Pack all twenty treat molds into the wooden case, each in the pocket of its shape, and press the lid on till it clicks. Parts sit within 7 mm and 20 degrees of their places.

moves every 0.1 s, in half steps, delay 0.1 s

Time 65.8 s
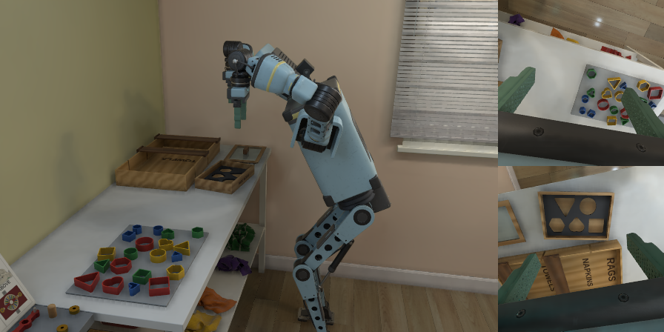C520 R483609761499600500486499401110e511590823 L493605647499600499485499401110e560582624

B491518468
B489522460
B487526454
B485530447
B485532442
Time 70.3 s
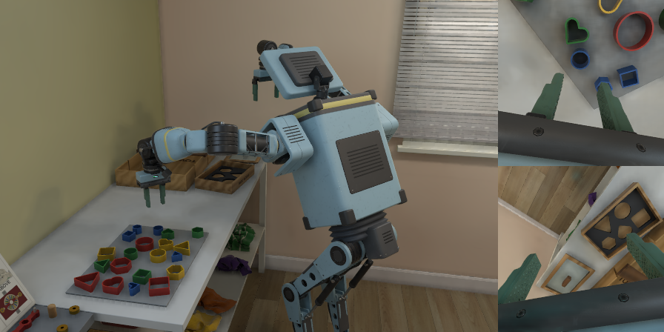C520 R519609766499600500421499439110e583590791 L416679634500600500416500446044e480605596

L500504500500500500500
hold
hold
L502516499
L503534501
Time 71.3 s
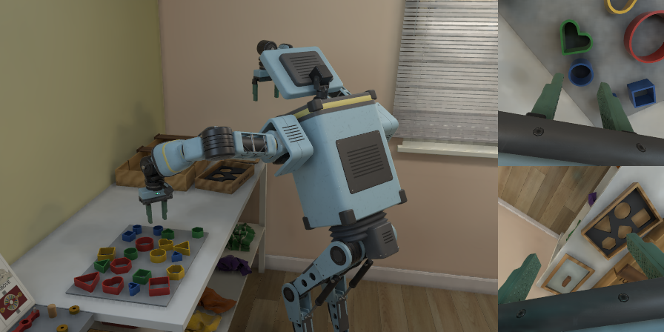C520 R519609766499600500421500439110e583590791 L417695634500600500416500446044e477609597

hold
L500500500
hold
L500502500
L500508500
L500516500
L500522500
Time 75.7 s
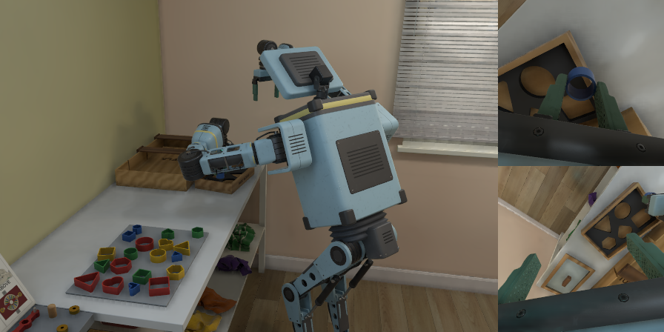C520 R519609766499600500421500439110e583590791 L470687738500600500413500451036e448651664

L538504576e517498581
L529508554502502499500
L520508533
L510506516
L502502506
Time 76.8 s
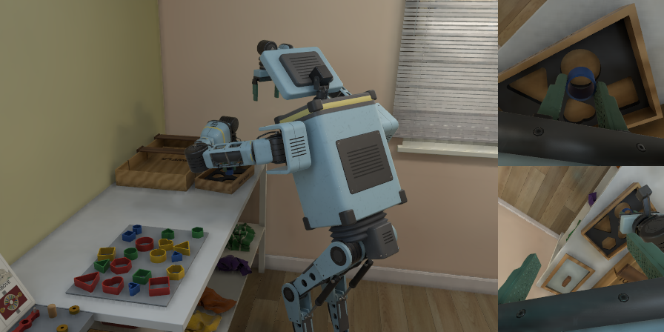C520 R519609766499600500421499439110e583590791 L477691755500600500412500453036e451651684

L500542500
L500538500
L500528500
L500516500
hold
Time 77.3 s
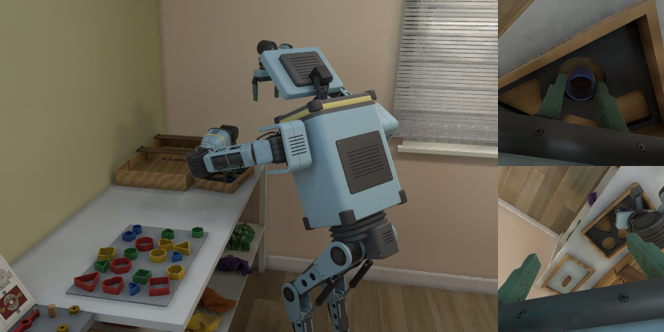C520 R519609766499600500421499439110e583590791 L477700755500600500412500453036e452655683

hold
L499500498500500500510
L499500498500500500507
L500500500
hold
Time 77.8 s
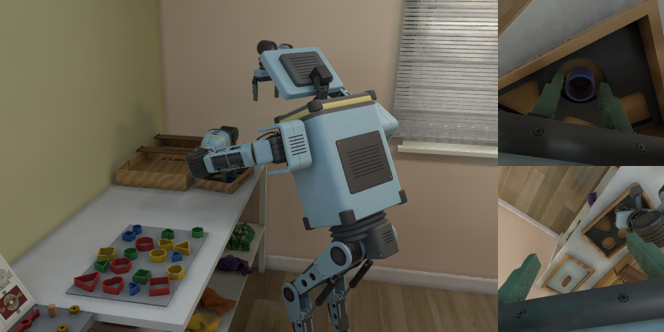C520 R519609766499600500421499439110e583590791 L477701755500600500412500453043e452656683

L500498500
L500486500
L500470500
L496454493
L487444481500502500500
L468452454500504500500
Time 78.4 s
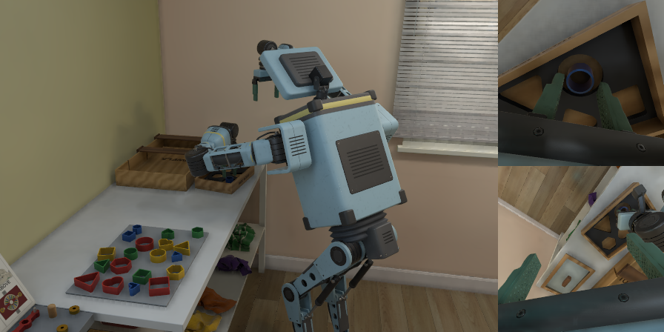C520 R519609766499600500421499439110e583590791 L477695754500600500412500453043e452653683

L451468430500504500500e477474425
L440482417500504500500e478474408
L437490413500504500500
L439498411498504501500
L439500411498506501500
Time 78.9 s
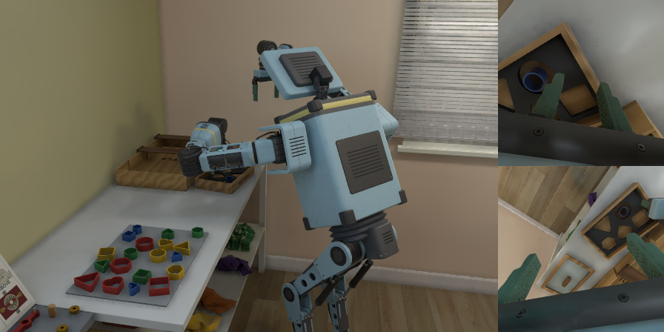C520 R519609766499600500421499439110e583591791 L464687736500600501410500456043e447647662

L439502411500506500500
L438500409500504500500
L439500411500504500500
L439500411500504500500
L439500411498504501500
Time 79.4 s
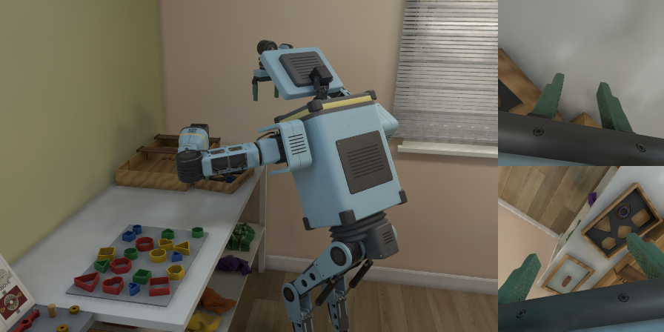C520 R519609766499600500421499439110e583591791 L447687710500600501408500460043e449641634

L439500411498504501500
L436500410500506500500
L438500409
L438500409500504500500
L439500411498506501500
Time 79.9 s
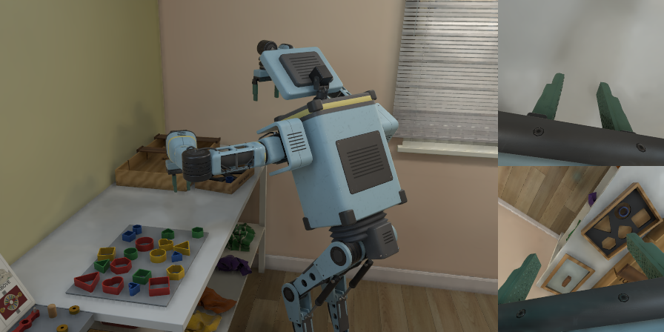C520 R519609766499600500421499439110e583591791 L431687685500600501406500465043e458632613

L437500412
L439500411500504500500e525482468
L438500409500506500500e520490477
L439502411
L439508411498504501500
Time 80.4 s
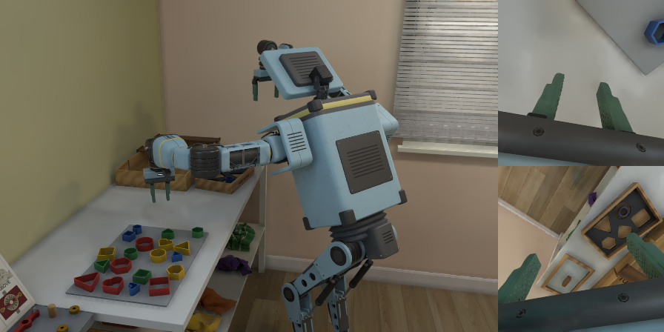C520 R519609766499600500421499439110e583590791 L414687660500600500405500469043e466626604

L439512413498506501500
L447524423500506500500
L456532437501504502500
L471534459
L487530481498502501500
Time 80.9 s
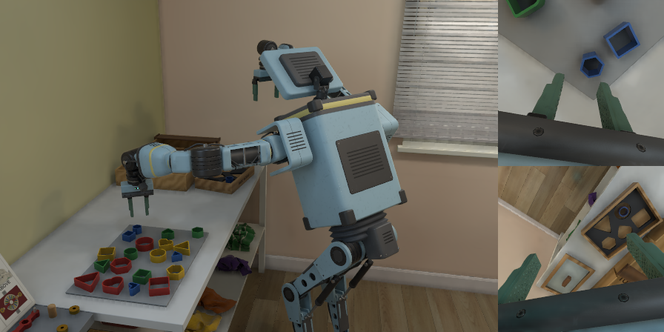C520 R519609766499600500421499439110e583591791 L399692638500600501404500473043e466625603

L496518495
hold
hold
hold
L500510500500504500497
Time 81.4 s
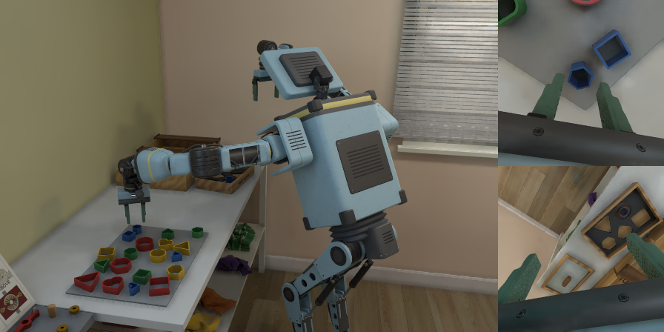C520 R519609766499600500421499439110e583590791 L397696636500600500403500474043e466626604

L500518500500506500500
L501524502
L501524502
L500520500
L500514500
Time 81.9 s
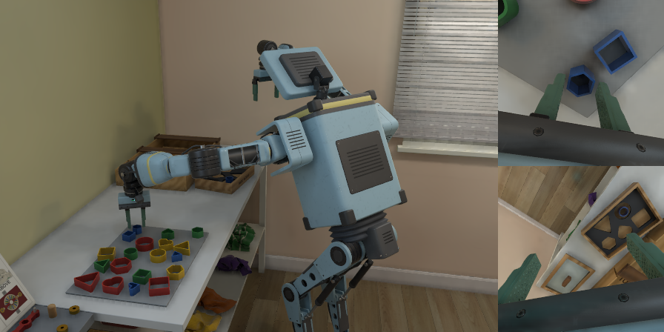C520 R519609766499600500421499439110e583590791 L397701636500600500403500477040e465627605

hold
L501502502
hold
hold
L499500498500500500487
hold
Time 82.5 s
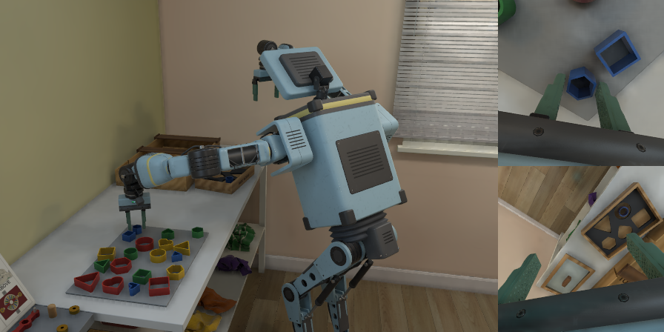C520 R519609766499600500421499439110e583590791 L397703636500600500403500477040e465627605

L500500500
hold
L500498500
L500484500500500500495
L501468502
L505450509
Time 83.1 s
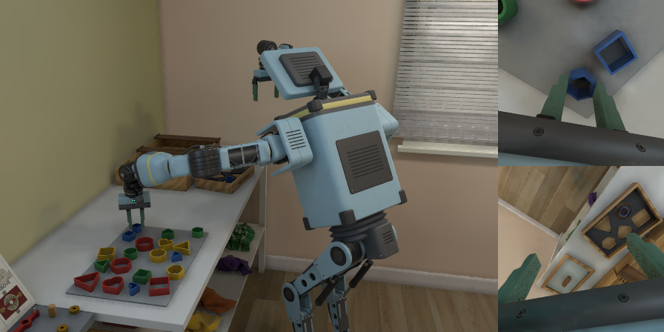C520 R519609766499600500421500439110e583591791 L397700636500600500403500477032e465627605

L513440519500498500500
L530446545500496500500e508496491
L548462573500494500500e504502494
L557480588500492500500
L561492594502492499500
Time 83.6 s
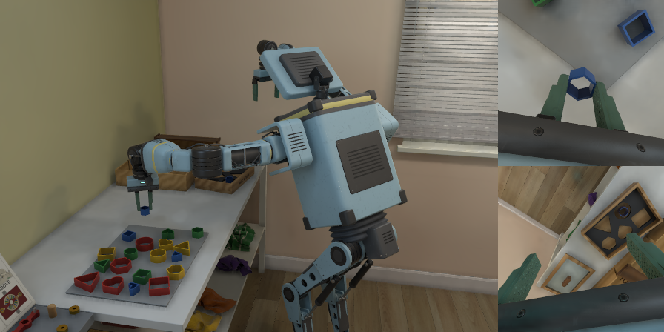C520 R519609766499600500421500439110e583590791 L405687648499600500404499473032e467625602

L561498594501492497500
L561500594501492497500
L560502596500492500500
L557500595500492500500
L557500595502492499500
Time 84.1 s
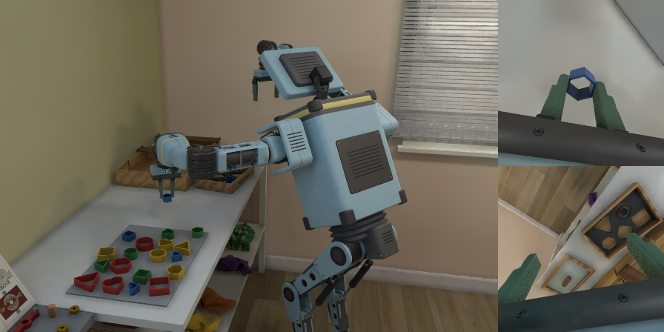C520 R519609766499600500421500439110e583590791 L422687674499600500406499466032e462628608

L555500595500494500500
L556500597499494498500
L553502596499492498500e464530575
L551500597502492499500e469530578
L550498599503492501500e472530587
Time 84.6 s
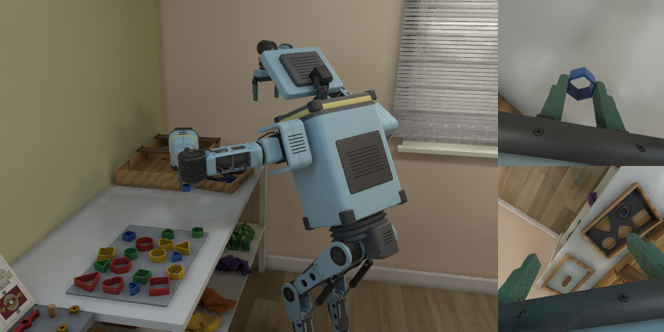C520 R519609766499600500421500439110e583590791 L436687701500600499409500459032e453637624

L551502601500492500500e475530597
L547500602500494500500
L545500603502494499500
L544500601502492499500
L543500602500492500500
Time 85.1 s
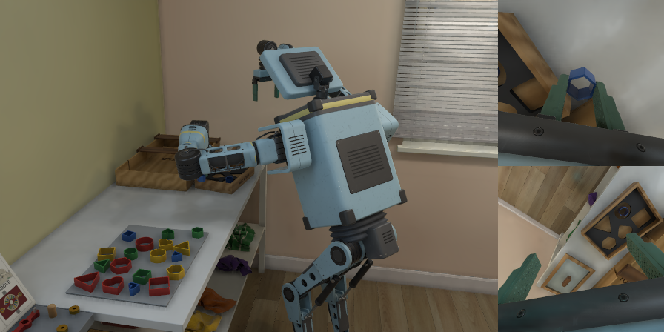C520 R519609766499600500421500439110e583590791 L449687729500600500412500453032e447645651

L541500602500492500500
L541502602500492500500e517504606
L539500605501492502500e522498604
L539500605503494501500e531498604
L539502605502494499500e539498603
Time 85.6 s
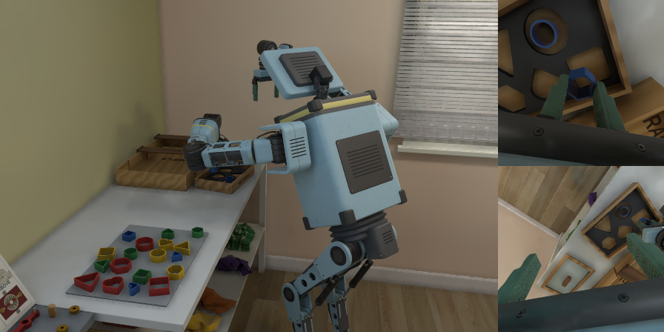C520 R519609766499600500421500439110e583590791 L460687758500600500416500446032e450648681

L535502604502492499500e544490601
L534506602501492502500e553492596
L532508597501492502500e560494590
L528514583501494502500e557492576
L517520558503496501500
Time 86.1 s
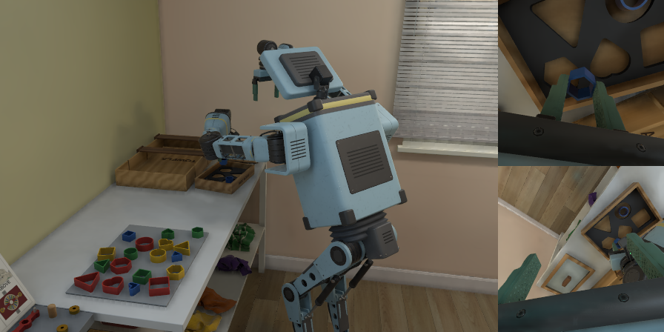C520 R519609766499600500421500439110e583590791 L469689786500600499420500440032e463646708

L508520531502496499500
L502514512
hold
hold
L498508501
L498514501
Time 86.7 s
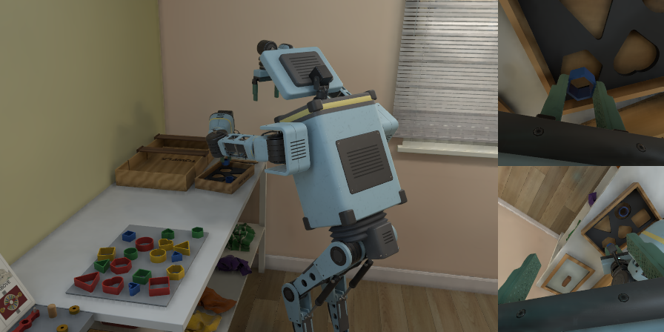C520 R519609766499600500421500439110e583590791 L471692792500600500421500439032e470646716

L500522500
L500526500
L500530500
L500528500
L500520500
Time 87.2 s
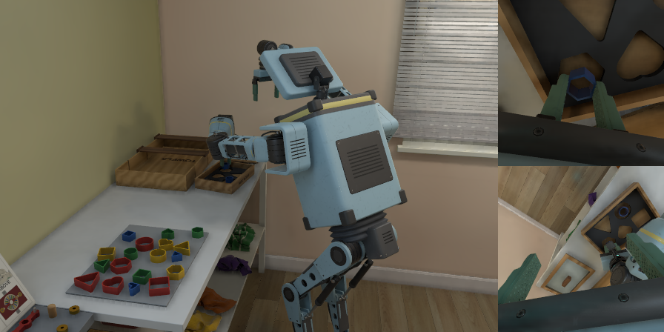C520 R519609766499600500421499439110e583590791 L471698792500600500421500439032e470649716

L500512500
hold
hold
hold
L500500500500500500511
